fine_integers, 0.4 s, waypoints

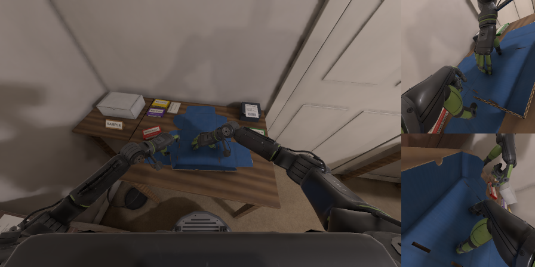R 487 -21 774, 19 1 -98, 0 100 1, 95, tips 12 -9 124, 18 102 125, 3 101 125, -12 102 122, -28 99 105. L 458 139 833, 27 -18 -94, -75 57 -33, 39, tips 15 -9 117, 15 -83 116, 6 -44 74, -10 -40 66, -22 -39 60. Base. Head 0 52. Camera 94 1 1412, 62 0 -79, 0 -100 0
48651,-2068,77436,-30,29478,196,9494,1197,-886,12355,1820,10161,12540,283,10057,12472,-1242,10180,12164,-2778,9925,10504,45838,13911,83311,-13116,26373,-4316,3918,1493,-914,11706,1505,-8304,11606,603,-4362,7393,-972,-4025,6637,-2159,-3875,5978,0,0,0,-14,9092

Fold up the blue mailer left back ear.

48198,-2412,75951,-178,29655,-5,9240,1536,-677,12435,2090,10040,12623,386,9982,12529,-1246,10162,12168,-2813,10056,10424,51696,16747,81909,-9899,28694,-3325,2884,1521,-1819,11085,1572,-7499,10936,603,-4362,7288,-972,-4025,6437,-2100,-3926,5884,-2,-3,1,-10,9090
